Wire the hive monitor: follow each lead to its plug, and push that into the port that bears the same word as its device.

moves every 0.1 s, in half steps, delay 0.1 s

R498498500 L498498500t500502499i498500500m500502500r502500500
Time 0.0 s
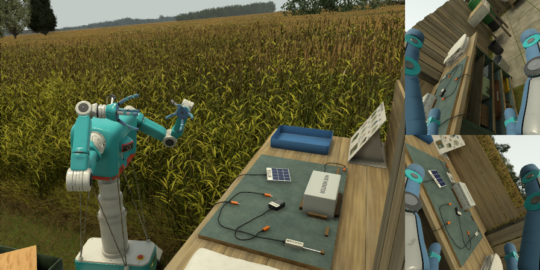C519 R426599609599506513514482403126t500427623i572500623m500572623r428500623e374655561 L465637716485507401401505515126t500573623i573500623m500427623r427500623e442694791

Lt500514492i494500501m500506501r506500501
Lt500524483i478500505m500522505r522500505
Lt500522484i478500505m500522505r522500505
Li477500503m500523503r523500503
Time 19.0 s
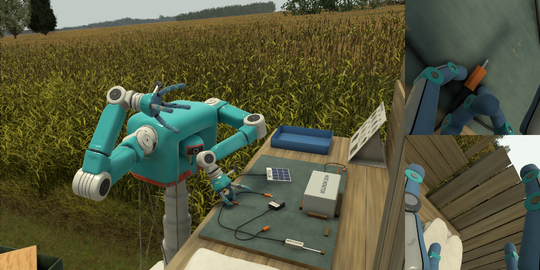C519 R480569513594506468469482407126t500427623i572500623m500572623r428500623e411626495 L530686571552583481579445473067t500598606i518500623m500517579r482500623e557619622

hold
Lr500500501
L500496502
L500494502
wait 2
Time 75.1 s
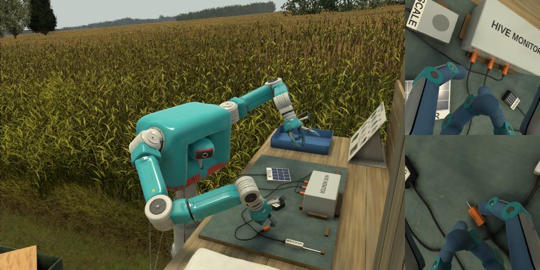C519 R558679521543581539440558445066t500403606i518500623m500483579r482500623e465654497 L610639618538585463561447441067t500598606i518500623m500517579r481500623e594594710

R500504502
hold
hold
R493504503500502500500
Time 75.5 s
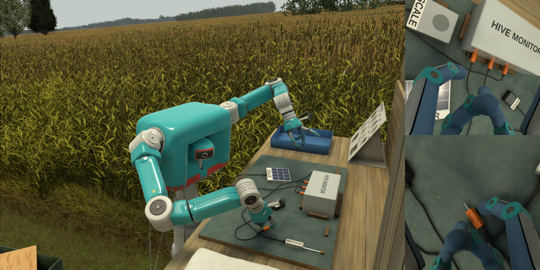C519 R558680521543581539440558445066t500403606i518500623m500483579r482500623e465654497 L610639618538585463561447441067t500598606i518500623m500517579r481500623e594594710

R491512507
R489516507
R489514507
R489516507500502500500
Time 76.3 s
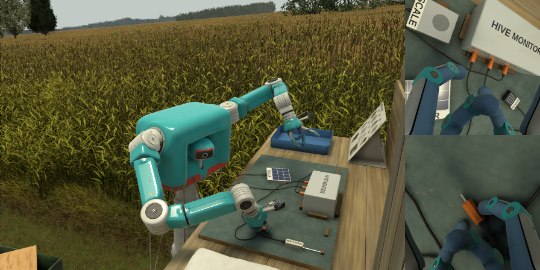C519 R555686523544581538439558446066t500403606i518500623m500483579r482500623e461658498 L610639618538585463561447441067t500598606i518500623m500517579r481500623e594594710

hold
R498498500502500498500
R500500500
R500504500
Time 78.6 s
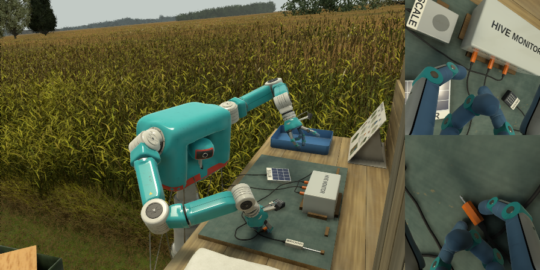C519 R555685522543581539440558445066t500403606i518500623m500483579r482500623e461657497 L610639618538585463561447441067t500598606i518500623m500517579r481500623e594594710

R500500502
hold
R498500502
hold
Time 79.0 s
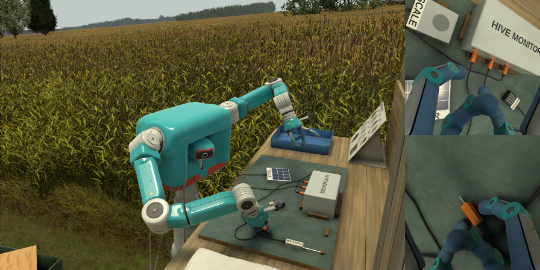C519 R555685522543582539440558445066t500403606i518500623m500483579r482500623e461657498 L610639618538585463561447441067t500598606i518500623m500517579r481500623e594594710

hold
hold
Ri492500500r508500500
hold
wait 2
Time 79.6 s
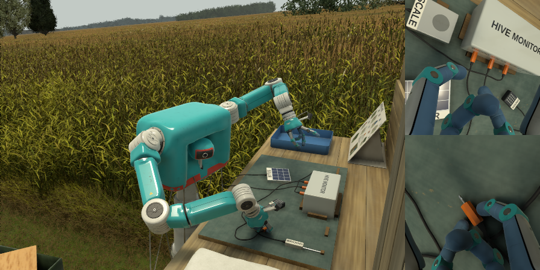C519 R555685522543582539440558445066t500403606i514500624m500483579r486500623e461657498 L610639618538585463561447441067t500598606i518500623m500517579r481500623e594594710

Ri496500499r503500500
Ri494500498r505500499
Ri492500497r506500499
Ri490500496r508500498
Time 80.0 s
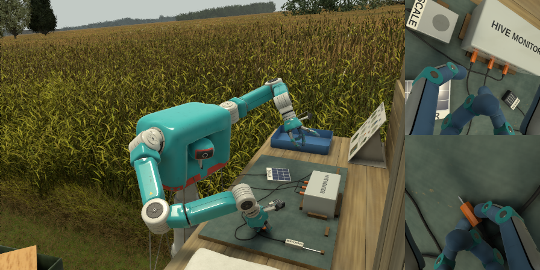C519 R555685522543582539440558445066t500403606i512500624m500483579r488500624e461657498 L610639618538585463561447441067t500598606i518500623m500517579r481500623e594594710

Ri489500495r509500496
Ri489500494r510500494
hold
hold
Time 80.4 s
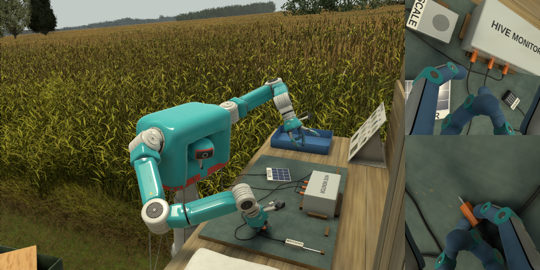C519 R555685522543582539440558445066t500403606i511500624m500483579r489500624e461657498 L610639618538585463561447441067t500598606i518500623m500517579r481500623e594594710

R500504502
R500508502
R498508500
Ri499500499r502500499
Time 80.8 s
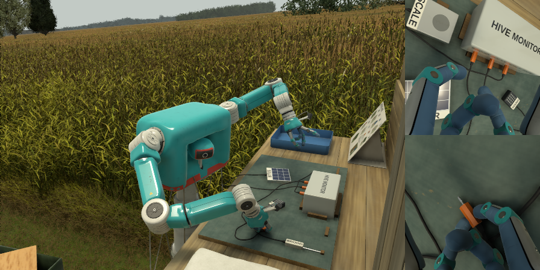C519 R555685522543581539440558445066t500403606i510500623m500483579r489500624e461658498 L610639618538585463561447441067t500598606i518500623m500517579r481500623e594594710

Rr504500498
Ri498500499r505500498
Ri490500496r511500496
Ri483500489r518500489
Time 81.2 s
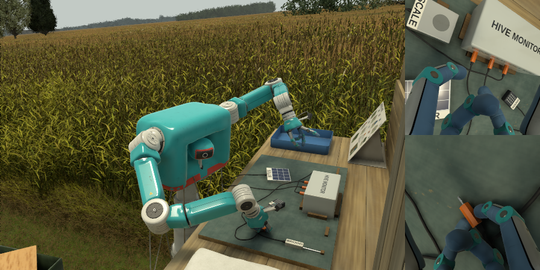C519 R555686522544581539440558445066t500403606i512500623m500483579r488500623e461658498 L610639618538585463561447441067t500598606i518500623m500517579r481500623e594594710

hold
Rr517500489
Ri484500490
Ri484500491
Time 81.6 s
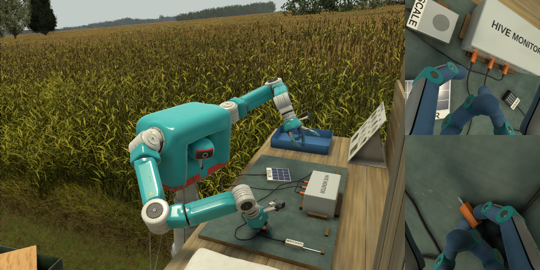C519 R555686522543581539440558445066t500403606i511500622m500483579r489500623e461658498 L610639618538585463561447441067t500598606i518500623m500517579r481500623e594594710

R498504500
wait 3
R498496500
R500484502
R503462508500502500500
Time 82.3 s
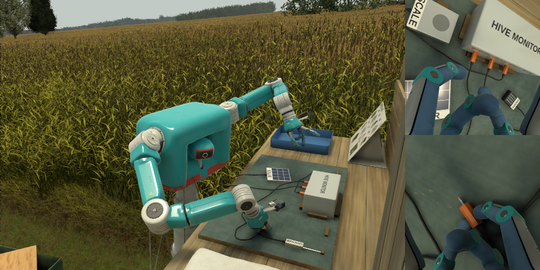C519 R555686522543581539440558445066t500403606i511500622m500483579r489500622e461658498 L610639618538585463561447441067t500598606i518500623m500517579r481500623e594594710

R506440517500506498500
R513430536500520500500
R522430556500536500500
R530442571500546500500
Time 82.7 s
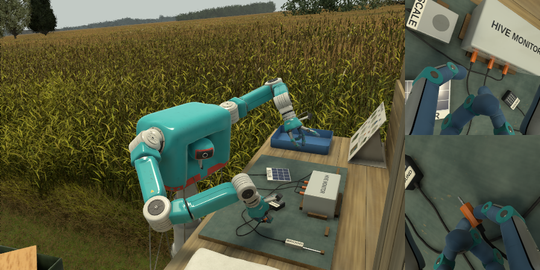C519 R558673528547581534434558452066t500403606i511500622m500483579r490500622e466653497 L610639618538585463561447441067t500598606i518500623m500517579r481500623e594594710

R535456578500550500500e563496525
R538470584500554500500e575502539
R542482585500556500500e584502550
R545492583500556500500e588502561
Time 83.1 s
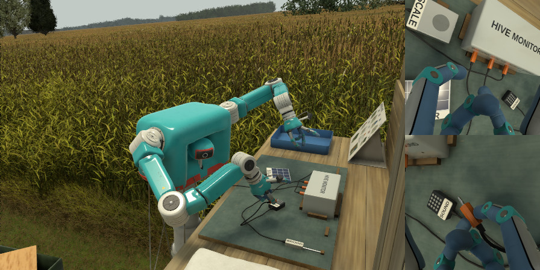C519 R564666542555582517422558475066t500403606i511500622m500483579r490500622e477652501 L610639618538585463561447441067t500598606i518500623m500517579r481500623e594594710

R547500579500556500500
R552510576500556500500
R553520570500552500500e578476574
R550528558500546500500e566458560
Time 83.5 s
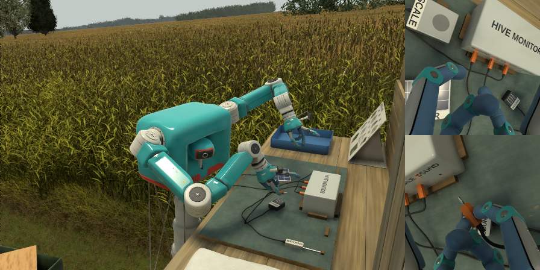C519 R577667561557582491419558513066t500403606i511500622m500483579r490500622e500650521 L610639618538585463561447441067t500598606i518500623m500517579r481500623e594594710

R549532539500536498500e552456548
R542532520500522498500e534470533
R531530507500512500500e519486523
R520520501e508500515
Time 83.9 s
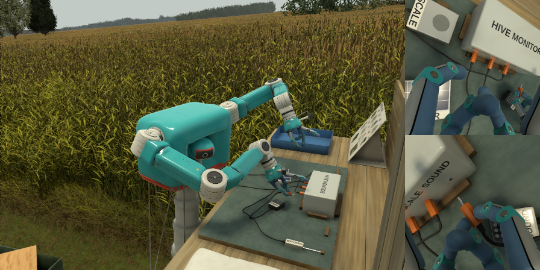C519 R586674567554581478424558530066t500403606i511500622m500483579r490500622e508644528 L610639618538585463561447441067t500598606i518500623m500517579r481500623e594594710

R512510500
R504504499
hold
hold
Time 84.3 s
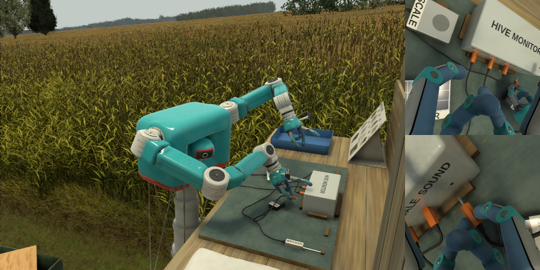C519 R589677567553581477425558531066t500403606i511500622m500483579r490500622e509644530 L610639618538585463561447441067t500598606i518500623m500517579r481500623e594594710

hold
R505498497
R511498493502502500500
R515498494502502502500
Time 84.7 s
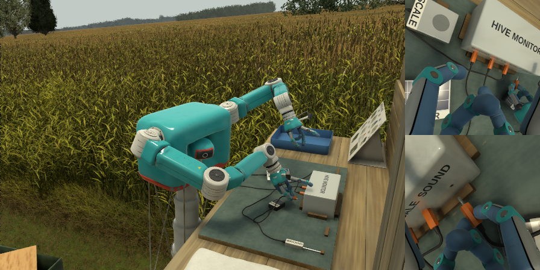C519 R590677566553582478425558532066t500403606i511500622m500483579r490500622e509644530 L610639618538585463561447441067t500598606i518500623m500517579r481500623e594594710

R515498494500502502500
R511498495
R508498497
R507496497
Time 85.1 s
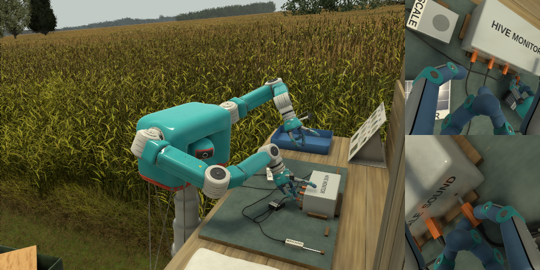C519 R593678565552582477425557533066t500403606i511500622m500483579r490500622e510643531 L610639618538585463561447441067t500598606i518500623m500517579r481500623e594594710

R506496499
hold
R500496500
hold
hold
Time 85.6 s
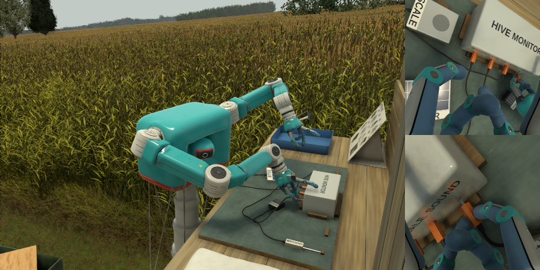C519 R594677565552582477425557533066t500403606i511500622m500483579r490500622e510642532 L610639618538585463561447441067t500598606i518500623m500517579r481500623e594594710

R502498498
R504498499
R507496497
R507498497
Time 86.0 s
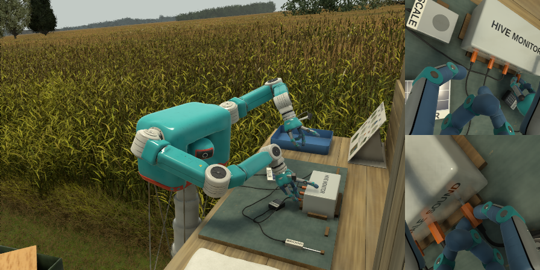C519 R595677564552582477425557533066t500403606i511500622m500483579r490500622e511642532 L610639618538585463561447441067t500598606i518500623m500517579r481500623e594594710

R507498497
hold
hold
hold
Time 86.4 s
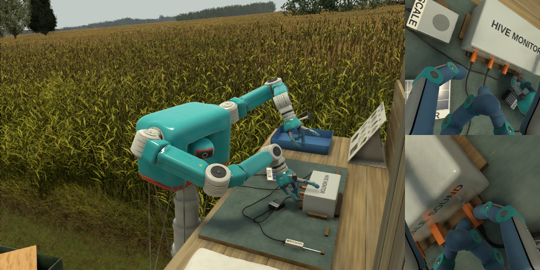C519 R595677564552582477424557533066t500403606i511500622m500483579r490500622e511642532 L610639618538585463561447441067t500598606i518500623m500517579r481500623e594594710

R507498497
R509498495
R508498497
R507498497
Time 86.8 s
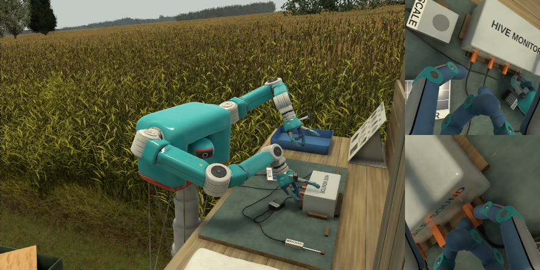C519 R596677564552582477424557533066t500403606i511500622m500483579r490500622e511641533 L610639618538585463561447441067t500598606i518500623m500517579r481500623e594594710

R502498498
R498500500
R498500500
R498498500
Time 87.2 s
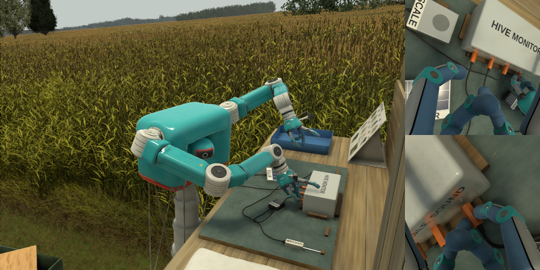C519 R596677564552582477425557533066t500403606i511500622m500483579r490500622e511641532 L610639618538585463561447441067t500598606i518500623m500517579r481500623e594594710

hold
hold
Ri500500499r500500498
Ri509500499r491500499
Ri509500499r491500499
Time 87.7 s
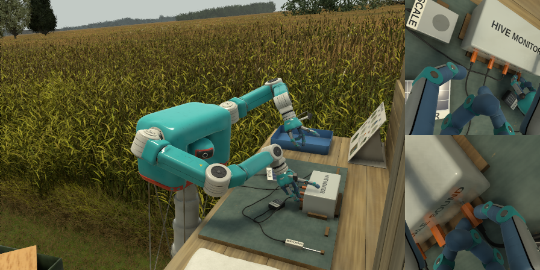C519 R596677564552582477425557533066t500403606i512500623m500483579r489500622e511642532 L610639618538585463561447441067t500598606i518500623m500517579r481500623e594594710

Ri509500499r491500499
Ri503500501r496500501
Ri499500502r500500502
Ri497500502r502500502
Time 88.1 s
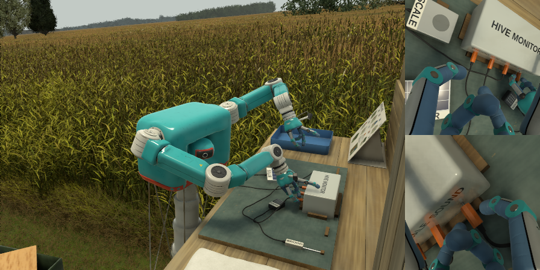C519 R596677564552582477425557533066t500403606i520500622m500483579r480500622e511642532 L610639618538585463561447441067t500598606i518500623m500517579r481500623e594594710

Rr503500501
hold
hold
R491498505
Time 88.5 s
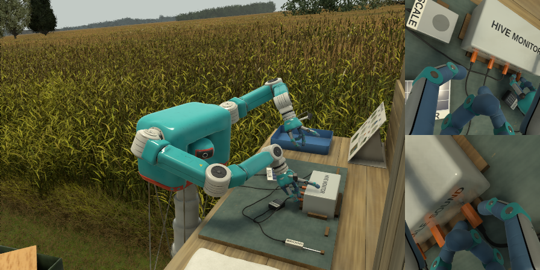C519 R596677564552582477425557533066t500403606i517500623m500483579r483500623e511642532 L610639618538585463561447441067t500598606i518500623m500517579r481500623e594594710

R487500508
R482502510
R485500508
R489498505
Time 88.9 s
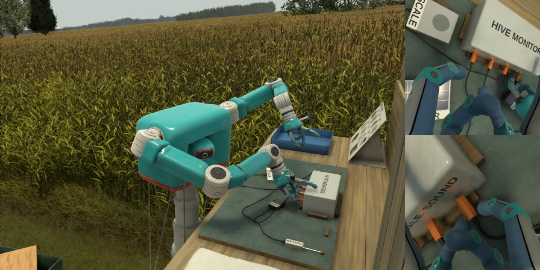C519 R593678566552582477425557533066t500403606i517500623m500483579r483500623e510643531 L610639618538585463561447441067t500598606i518500623m500517579r481500623e594594710

hold
hold
R500498502
Ri492500500r509500500
Ri488500497r511500498
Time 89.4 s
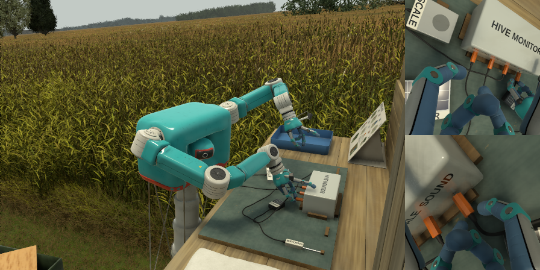C519 R592678566552582477425557533066t500403606i517500623m500483579r483500623e510643531 L610639618538585463561447441067t500598606i518500623m500517579r481500623e594594710

Ri487500497r512500498
Ri490500496r510500497
Ri486500494r510500496
Ri485500493r515500493
Rr517500490
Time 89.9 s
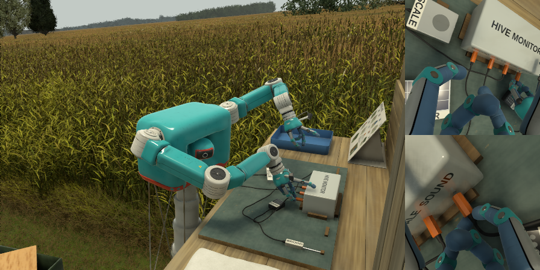C519 R592678566552582477425557533066t500403606i508500623m500483579r492500623e510643531 L610639618538585463561447441067t500598606i518500623m500517579r481500623e594594710

Rr518500488
Rr518500488
Rr518500488
hold
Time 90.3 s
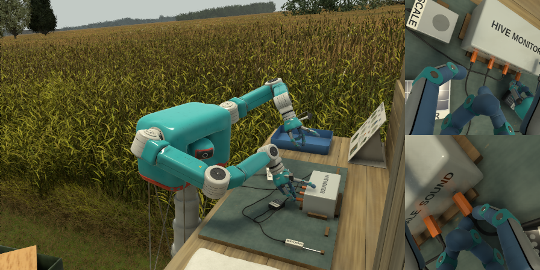C519 R592678566552582477425557533066t500403606i509500624m500483579r493500623e510643531 L610639618538585463561447441067t500598606i518500623m500517579r481500623e594594710

hold
R504496499
R508494497
R513494496
R515496492
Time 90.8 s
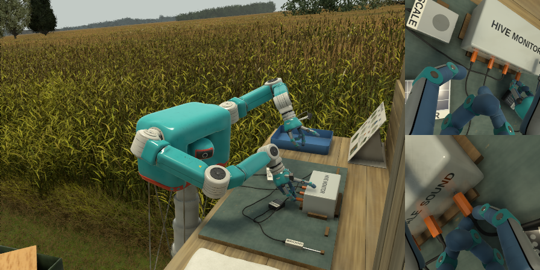C519 R592678566552582477424557533066t500403606i509500624m500483579r494500622e510643532 L610639618538585463561447441067t500598606i518500623m500517579r481500623e594594710

R518498490r507500495
R520498489r511500493
R524498487r514500490
R521496491r518500488
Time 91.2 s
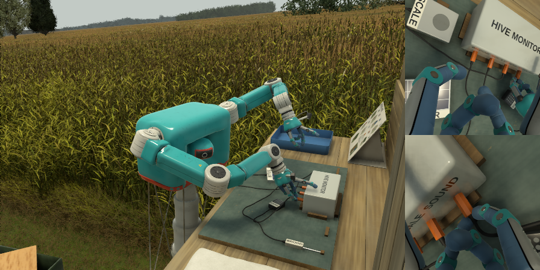C519 R594678565552583477424556533066t500403606i508500623m500483579r492500622e511642532 L609639618538585463561447441067t500598606i518500623m500517579r481500623e594594710

hold
Rr518500488
R511494493
R505494495
